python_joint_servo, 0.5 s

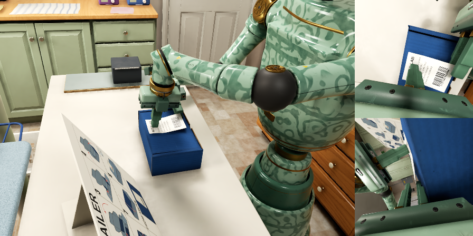R joints 25 18 -18 94 125 -84 48, 468 -41 94, 5 99 -10, -10 -10 -99, 15. L joints 95 7 -96 70 114 -89 -3, 555 -16 88, 10 -11 -99, -99 4 -11, 0. Torso joints 325. Base. Camera 744 678 606, -29 -77 -57, -95 31 6
right.servo_j([0.439, 0.314, -0.314, 1.638, 2.180, -1.460, 0.834])
right.gripper.move(0.015)
left.servo_j([1.661, 0.114, -1.680, 1.218, 1.988, -1.559, -0.047])
left.gripper.move(0.000)
torso.move(0.325)
base.move(0.000, 0.000, 0.000)

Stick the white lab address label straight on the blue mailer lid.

right.servo_j([0.446, 0.436, -0.247, 1.704, 2.311, -1.521, 0.916])
right.gripper.move(0.039)
left.servo_j([1.691, 0.157, -1.687, 1.337, 2.000, -1.569, 0.032])
